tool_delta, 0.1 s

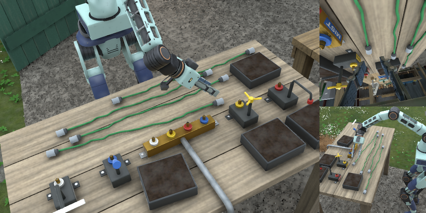R 112 805 886, 62 74 27, -44 5 90, 46. Base. Camera 900, -6 71 71, 100 9 0

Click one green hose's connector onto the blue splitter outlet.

R506494511506497511500
